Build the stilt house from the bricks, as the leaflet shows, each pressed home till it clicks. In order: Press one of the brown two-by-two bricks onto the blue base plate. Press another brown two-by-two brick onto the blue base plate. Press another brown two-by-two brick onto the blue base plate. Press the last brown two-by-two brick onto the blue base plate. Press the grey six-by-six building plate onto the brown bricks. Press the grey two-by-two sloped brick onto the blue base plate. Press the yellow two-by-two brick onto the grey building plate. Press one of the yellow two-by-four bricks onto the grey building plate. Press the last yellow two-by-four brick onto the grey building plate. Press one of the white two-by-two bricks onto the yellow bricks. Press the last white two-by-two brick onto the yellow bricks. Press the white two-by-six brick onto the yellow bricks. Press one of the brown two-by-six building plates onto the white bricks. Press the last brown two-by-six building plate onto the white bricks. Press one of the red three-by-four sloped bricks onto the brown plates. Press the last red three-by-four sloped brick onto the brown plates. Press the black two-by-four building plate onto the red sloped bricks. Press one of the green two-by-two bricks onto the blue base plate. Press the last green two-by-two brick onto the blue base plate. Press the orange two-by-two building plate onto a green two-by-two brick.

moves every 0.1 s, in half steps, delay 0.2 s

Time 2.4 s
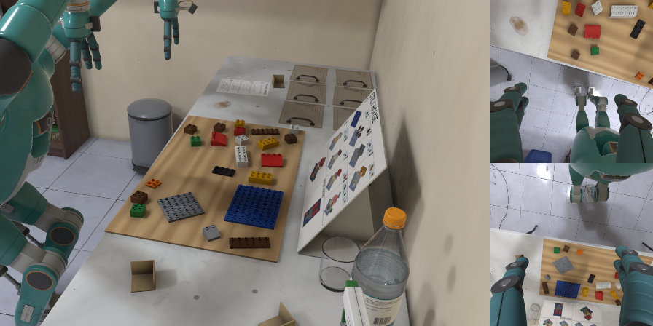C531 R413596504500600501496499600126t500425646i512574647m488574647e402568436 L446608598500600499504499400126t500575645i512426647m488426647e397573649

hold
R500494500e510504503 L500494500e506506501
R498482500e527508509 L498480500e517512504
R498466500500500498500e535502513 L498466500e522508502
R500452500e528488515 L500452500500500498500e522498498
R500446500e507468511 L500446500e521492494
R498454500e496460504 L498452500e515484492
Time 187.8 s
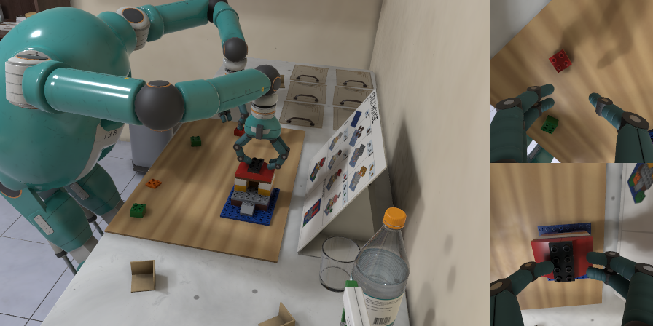C531 R517654506502600500597498477043t500467630i512528630m488528630e464590452 L497661582500600500564500423052t500535646i512466647m488466646e477591653

R498504498512500498500
R500506498524500496500t500502499
R501506496531500493500
R499506496535500492500
R499504496533500493500t500501501
R501504496527500494500t500501501
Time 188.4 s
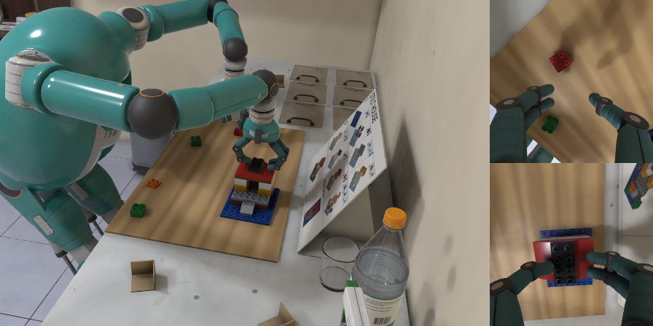C531 R517655506506598518597498477042t500469629i512528630m488528631e459594442 L496661582500600500564500423052t500535646i512466647m488466646e477591653

R501506496515500495500
R502506498504500497500t500501501
R500506500486500502500
R500506502471500507500
R502506502463500510500
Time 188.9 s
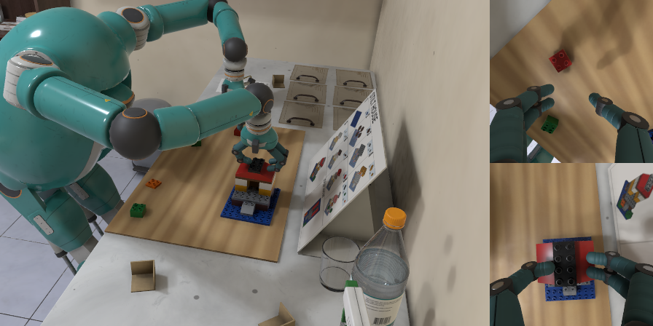C531 R517654506509594532597498476041t500469629i512528630m488528631e456597438 L496661582500600500564500423052t500535646i512466647m488466646e477591654

R502504502463500508500t500501502e534470559
R502502500469502507500
R502498500478502504500t500500502
R500498498488500502500t500500501
hold
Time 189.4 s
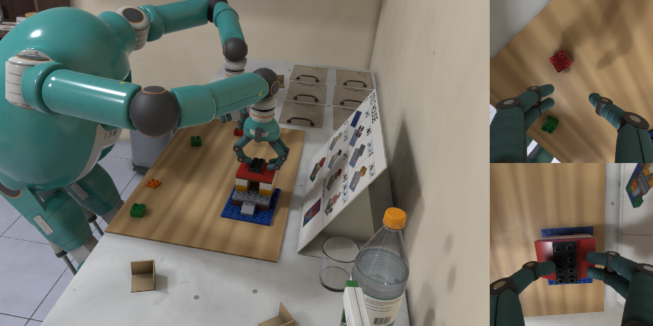C531 R517655506502600504597499476040t500470630i512528630m488528631e464591451 L496661582500600500564500423052t500535646i512466647m488466646e477591653

R500500500498500500500t500500499
Rt500501499
hold
hold
R500496500t500501499
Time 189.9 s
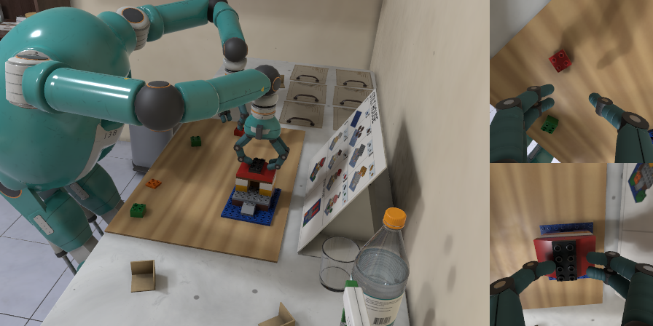C531 R517654506502600500597498477040t500470630i512528630m488528631e464590452 L497661582500600500564500423052t500535646i512466647m488466646e477591653

R499480504
R492468511t500501499
R470476541500496500500
R449492571500490500500
R436506594500484500500e517496540
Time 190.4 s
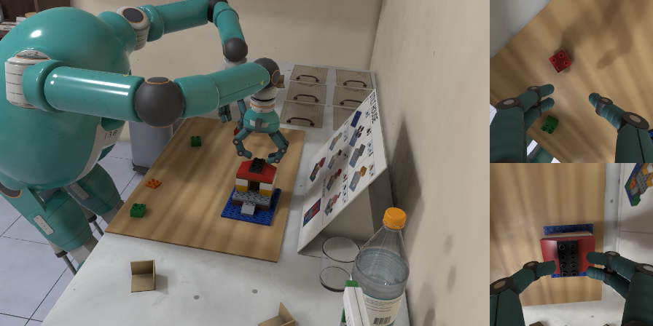C531 R514650510502600501597498478039t500471629i512528630m488528631e464588453 L497661582500600500564500423052t500535646i512466647m488466646e477591653

R431514600500482502500e518500548
R428520603500480502500e520506558
R427520601500478502500
R428520603500478500500
R430520603500480500500
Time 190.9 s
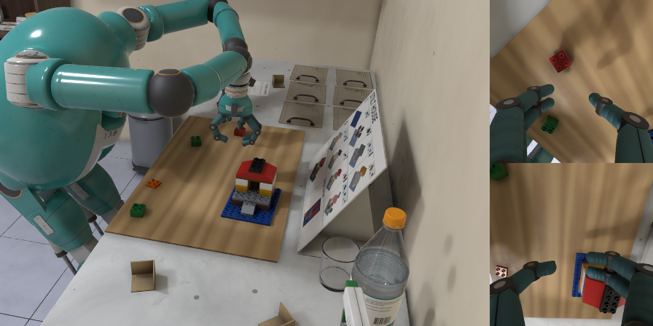C531 R496653536501600500600499495039t500471629i512528630m488528631e469589466 L497661582500600500564500423052t500535646i512466647m488466646e477591653

R430520603500480502500
R429520601500480502500
R431520598500480502500e501508591
R436522592500482500500
R448526575500488500500
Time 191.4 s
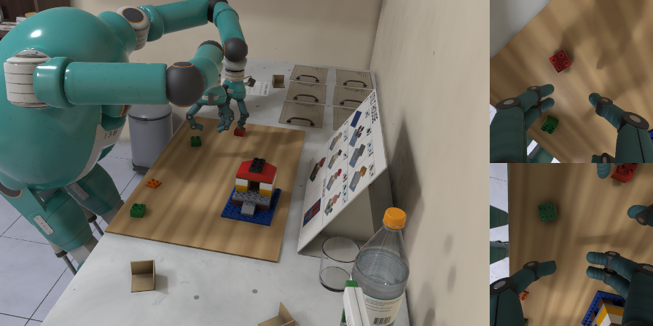C531 R477659563500600500599500514039t500471629i512528630m488528631e471592489 L497661582500600500564500423052t500535646i512466647m488466646e477591653

R460532555
R479532530
R493528509
R500516500
hold
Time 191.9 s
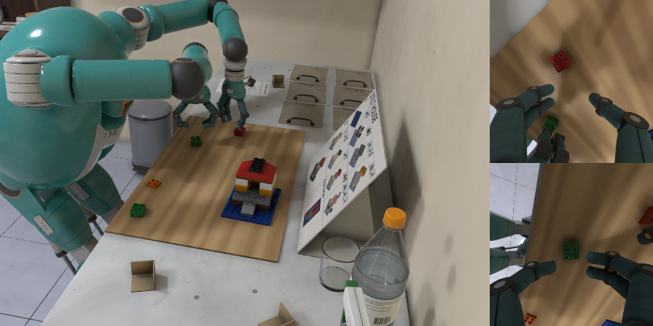C531 R468666576500600500598500519039t500471629i512528630m488528631e470597502 L497661582500600500564500423052t500535646i512466647m488466646e477591653

R500500500500498500500
hold
hold
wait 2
L511498518
L524494537
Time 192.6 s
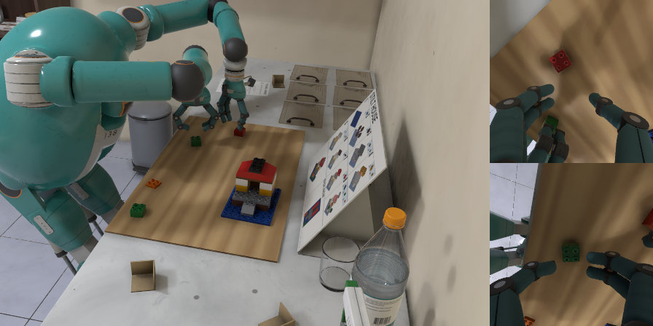C531 R468667576500600500598500520039t500471629i512528630m488528631e470597502 L497661582500600500564500423052t500535646i512466647m488466646e477591653

L535492553
L538492559
L532492547
L521496531
L511498516
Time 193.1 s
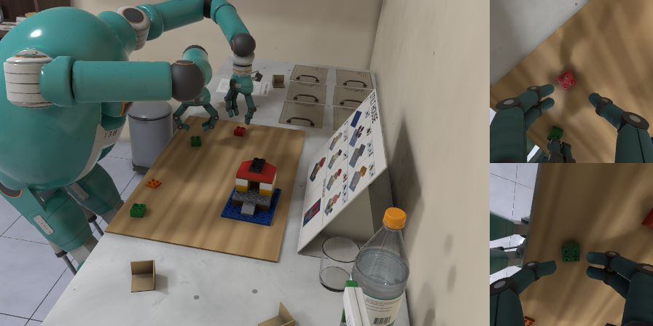C531 R468667576500600500598500520039t500471629i512528630m488528631e470597502 L504660593500600500564500423052t500535646i512466647m488466646e471588660

hold
hold
hold
Rt500498503i500502503m500502502
Rt500491510i500512511m500511510
Rt500472517i500528517m500528516
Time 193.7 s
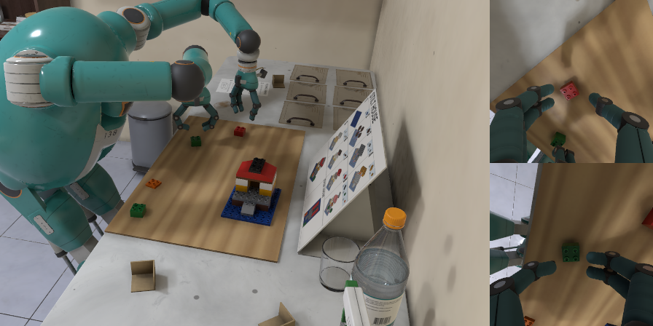C531 R468667576500600500598500520040t500471630i512528631m488528631e470597502 L506659596500600500564500423052t500535646i512466647m488466646e470587660

Rt500464515i500535514m500535514
Rt500467507i500530507m500530507
hold
Rt500489498i500508499m500508499
Ri500505499m500506499
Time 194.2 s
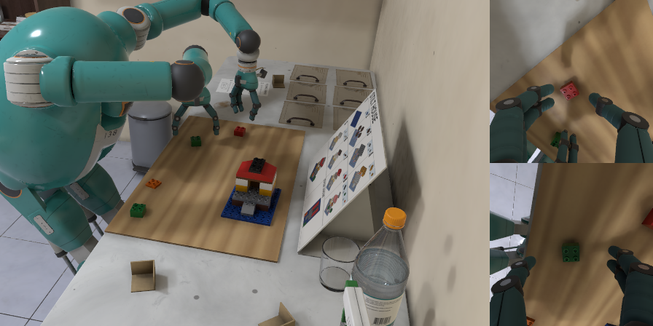C531 R468667576500600500598500520121t500430647i512569648m488568648e470597502 L506659596500600500564500423052t500535646i512466647m488466646e470587660

Ri500504499
Rt500510499i500493499m500493499
Rt500512500i500489500m500489500
Rt500511499i500489499m500489499
Rt500509499i500490499m500490499
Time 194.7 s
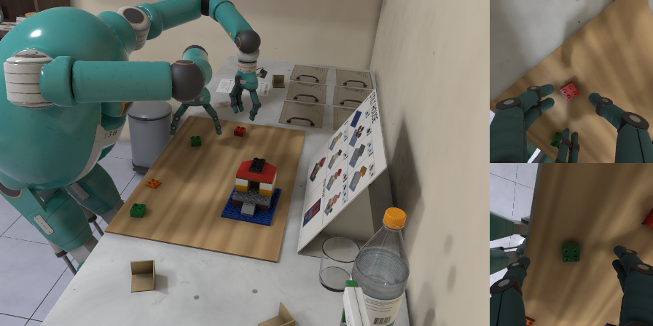C531 R468667576500600500598500520115t500434646i512565647m488566647e470597502 L506659596500600500564500423052t500535646i512466647m488466646e470587660

Rt500507500i500489500m500489500
Rt500506500i500488500m500488500
Rt500506500i500488500m500487500
Rt500506500i500488500m500488500
Rt500507500i500488500m500488500
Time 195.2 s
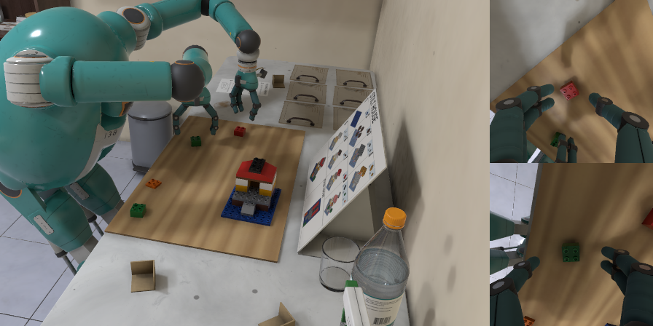C531 R468667576500600500598500520088t500445646i512549647m488549647e470597502 L506659596500600500564500423052t500535646i512466647m488466646e470587660

Rt500508500i500488500m500488500
Rt500509500i500495500m500495500
Rt500509500i500495500m500495500
Rt500509500
Rt500501500i500499500m500499500
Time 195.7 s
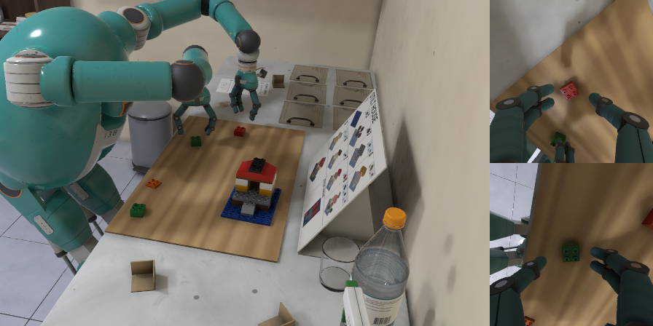C531 R468667576500600500598500520063t500456646i512536647m488536647e470597502 L506659596500600500564500423052t500535646i512466647m488466646e470587660

Rt500503500i500495500m500495500
Rt500503500i500499500m500499500
Ri500498500m500498500
Rt500509499i500495499m500495499
Rt500501500i500500499m500500499
Rt500501500i500502500m500502500
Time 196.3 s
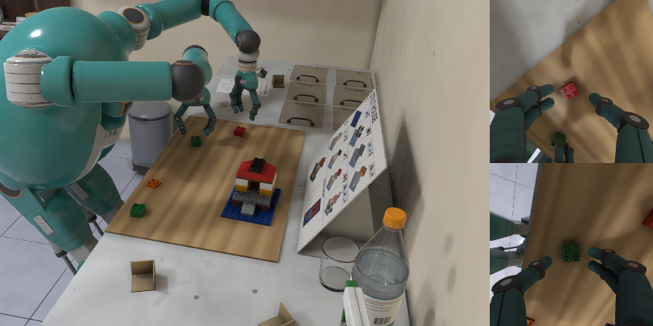C531 R468667576500600500598500520051t500464645i512532647m488532647e470597502 L506659596500600500564500423052t500535646i512466647m488466646e470587660

hold
hold
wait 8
R500502500
R500506500
R500508500
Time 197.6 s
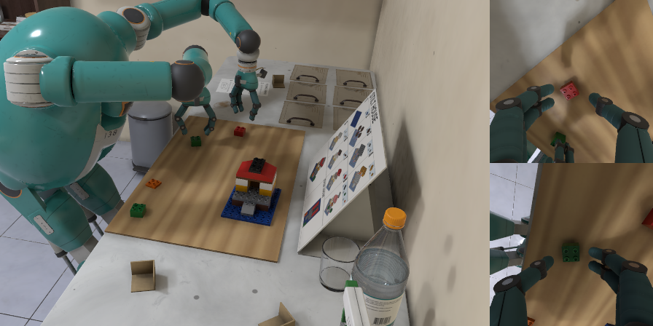C531 R468667576500600500598500520052t500465645i512534647m488534646e470597502 L506659596500600500564500423052t500535646i512466647m488466646e470587660

hold
hold
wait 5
R500522498500502500500t500508500i500492500m500492500
R500540498500502498500t500512500i500488500m500488500
R500534498t500512500i500488500m500488500
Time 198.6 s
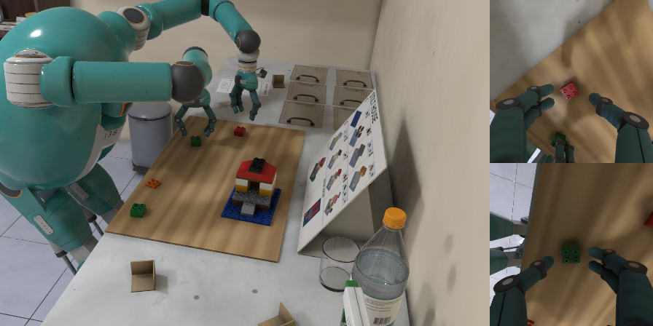C531 R468668576500600500598500520052t500465645i512534647m488534646e469599502 L506659596500600500564500423052t500535646i512466647m488466646e470587660

R502518500t500505500i500496500m500496500
Rt500508498i500494499m500494499
Rt500519493i500486496m500486496
R500500500t500529486i500478491m500478491
Ri500477491m500477491
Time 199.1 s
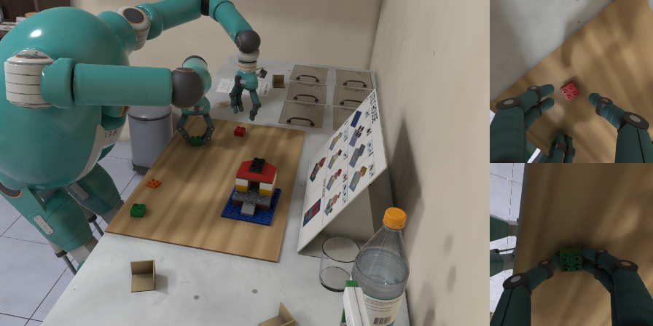C531 R468675575501600500598499519028t500477645i512523647m488523646e469601502 L506659596500600500564500423052t500535646i512466647m488466646e470587660

Rt500528486i500476490m500476490
Rt500528487m500476491
R500496500
R502488498
R508470487500502500500e506476485
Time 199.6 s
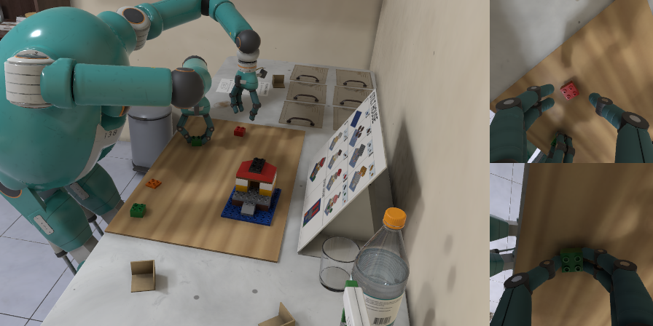C531 R468675575501600500598499519025t500479644i512521646m488522646e469601502 L506659596500600500564500423052t500535646i512466647m488466646e470587660

R517456469e509466466
R534454438500504500500e510468438
R550456411500508500500e509472407
R558460395500512502500e504474398 Le504496497
R561462391498514502500
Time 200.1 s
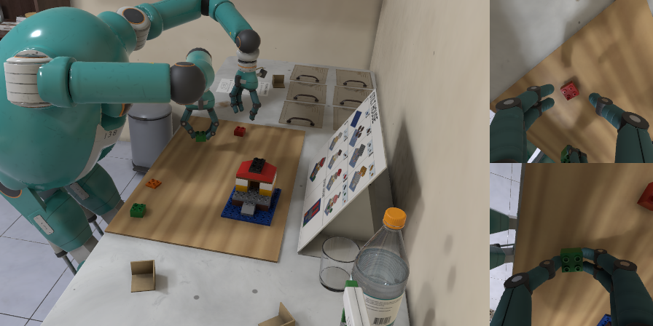C531 R475664563501600500599499515025t500479644i512521646m488522646e471594489 L506659596501600500564499423052t500535646i512466647m488466646e470587660

R563462388498516500500
R561464389500516500500
R561462391500516500500
R561462391498516500500
R559462391498516500500e472476430
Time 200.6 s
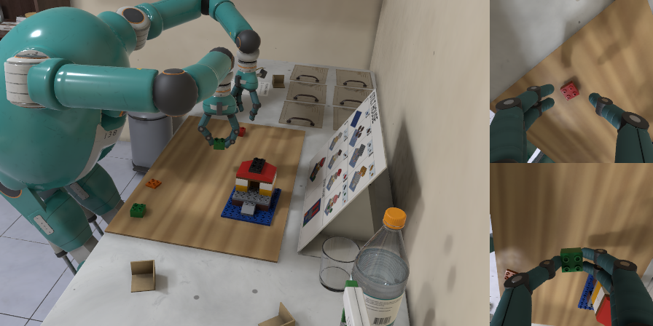C531 R492654533501600500600499501025t500479644i512521646m488522646e468589462 L506659596500600500564500423052t500535646i512466647m488466646e470587660

R561464391500516500500e471478436
R561464391500514500500e470482442
R561462389500514500500e474484454
R561462391500516500500e475484461
R559470393498516500500e481488473
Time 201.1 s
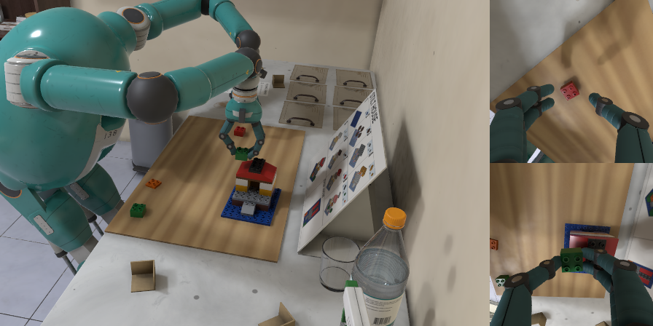C531 R508644504500600500599500487025t500479644i512521646m488522646e460583446 L506659596500600500564499423052t500535646i512466647m488466646e470587660

R557502400498514500500
R549542413500510500500
R530586446500506500500
R513608478
R504606497
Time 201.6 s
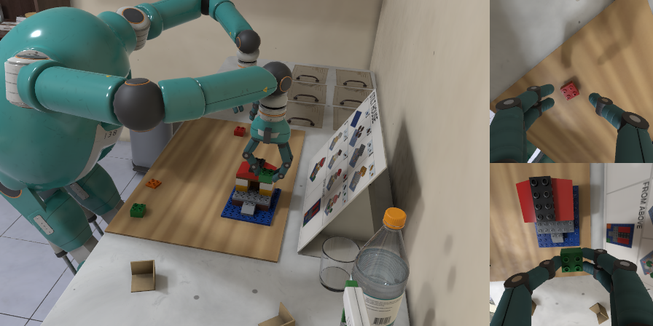C531 R521649480500600500597500476025t500479644i512521646m488522646e458588440 L506659596500600500564500423052t500535646i512466647m488466646e470587660

R500586502e503538504
R498558500e503522504
R498536500500502500500
R500518500
hold
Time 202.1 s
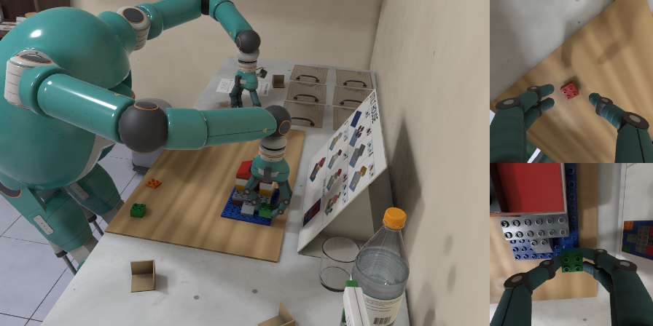C531 R521669480500600500597500476025t500479644i512521646m488522646e459597441 L506659596500600500564499423052t500535646i512466647m488466646e470586660

hold
hold
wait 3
R499504506499498496500
R498506511497498494500
R497508507
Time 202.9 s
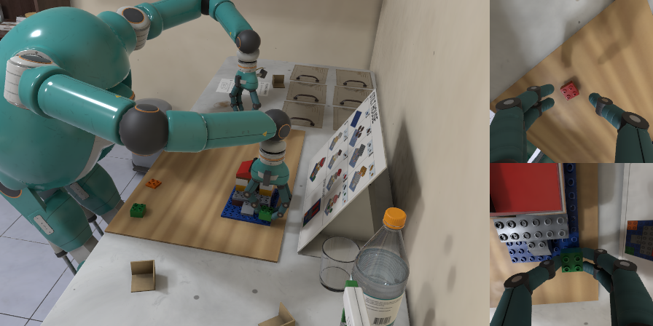C531 R521670480501600500597499476025t500479644i512521646m488522646e458598441 L506659596500600500564500423052t500535646i512466647m488466646e470587660

R500506502
R502506500
R500506502t500527488i500476490m500476490
R496504499
R493502497
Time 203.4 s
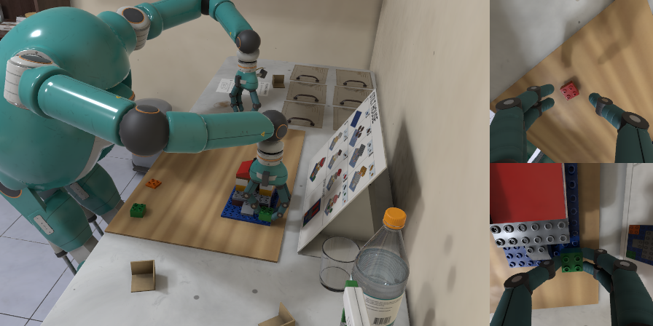C531 R521672481502600499597498476025t500479644i512521646m488521646e459598442 L506659596500600500564500423052t500535646i512466647m488466646e470587660

R499502494
R505502495
R504502501
R499502504
R499508504
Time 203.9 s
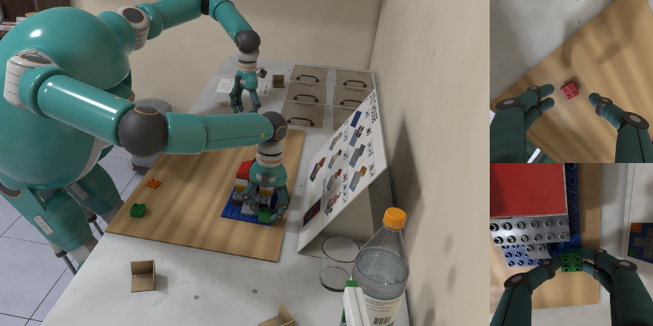C531 R521672480502600499597498476025t500479645i512521646m488521646e458599441 L506659596500600500564500423052t500535646i512466647m488466646e470587660

R498516502
R500520500
R500524500
R500524500
Rt500528486i500477491m500477491
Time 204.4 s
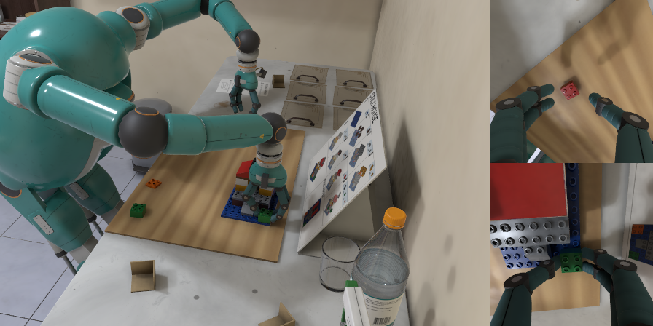C531 R521673481502600499597497476025t500479644i512521646m488521646e458599442 L506659596501600500564499423052t500535646i512466647m488466646e470586660

hold
hold
R498526500
R498528500
R500530500
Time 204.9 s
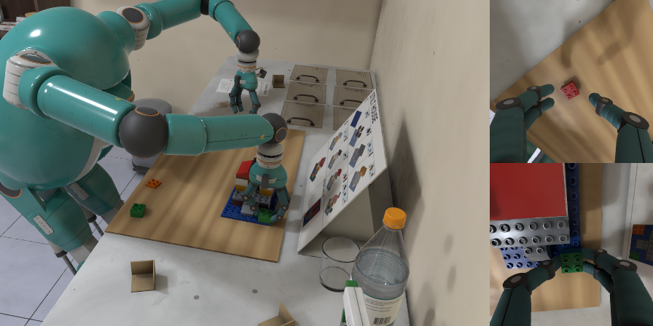C531 R521673481502600499597498476025t500479643i512521646m488521646e459600442 L506659596501600500564499423052t500535646i512466647m488466646e470587660

R500532500
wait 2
R498516500t500515495i500488496m500488496
R498502500t500500501i500499500m500499500
R500498500t500498500i500501500m500501500
R500494500t500497500i500502500m500502500
R500466500t500497499i500503500m500503500
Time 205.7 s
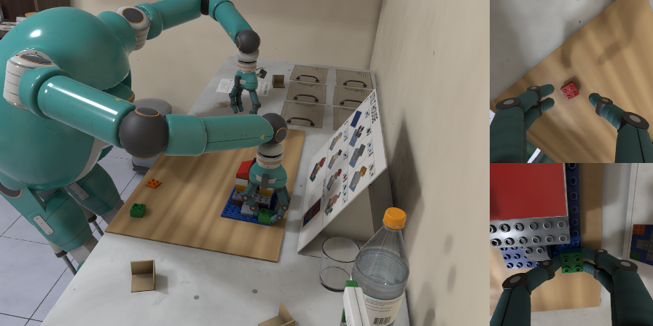C531 R521673481502600499597498476028t500478644i512522646m488523646e459600441 L506659596500600500564500423052t500535646i512466647m488466646e470587660

R496442503500500502500t500494500i500506500m500506500e497464494
R473456508504500513500t500494501i500506500e500472498
R452490516506500523500m500505500
R463512512505500517500t500497501
R487522504t500498501
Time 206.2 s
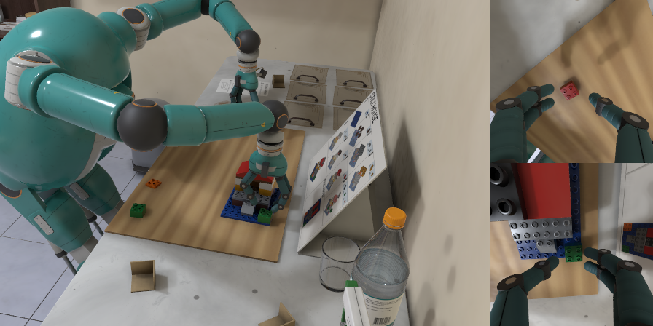C531 R517665482496600501597504476040t500471644i512529646m488528646e458595441 L506659596501600500564499423052t500535646i512466647m488466646e470586660

R498522500m500501501
R500522500
R500522500
R498524500
Ri500502501
